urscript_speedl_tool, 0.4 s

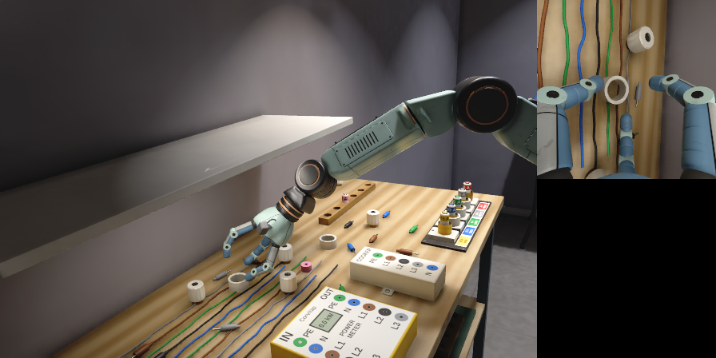R -99 453 823, -71 70 -7, -43 -35 83, 64, tips 0 -40 147, 35 20 146, -35 20 146. Base. Camera 514, -3 30 95, 100 9 0

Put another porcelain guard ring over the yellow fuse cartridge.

speedl(in_tool([-0.005, -0.003, 0.039, 0.00, 0.00, 0.00]), a=5)
rq_move(141)
set_thumb([0.000, 0.000, 0.000])
set_index([0.000, 0.000, 0.000])
set_middle([0.000, 0.000, 0.000])
set_base([0.000, 0.000, 0.000])
